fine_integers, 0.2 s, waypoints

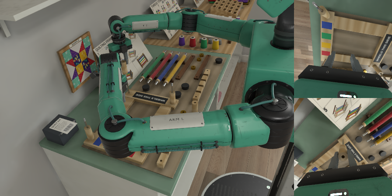R 752 -195 1046, 0 0 -100, -55 -83 0, 28. L 642 80 1012, 0 0 -100, -9 -100 0, 50. Base. Camera 159 780 1677, 35 -71 -61, -92 -37 -10
75209,-19461,104638,-30041,9085,24,2808,64214,8036,101236,-31372,1420,56,5013,0,0,0

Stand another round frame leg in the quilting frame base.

75205,-19654,103375,-30037,9082,22,1844,64228,8018,101234,-31359,1420,56,5013,8,1,1
